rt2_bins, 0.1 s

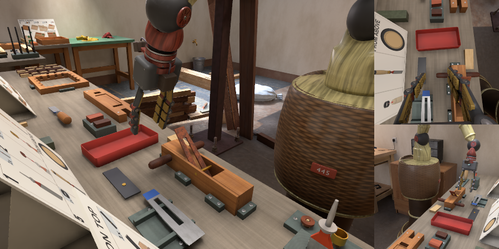R 479 -374 947, -6 -34 -94, -99 16 1, 63. Camera 852 52 1209, -70 -57 -43, -63 78 2

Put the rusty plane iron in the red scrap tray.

0 118 141 126 114 131 129 134
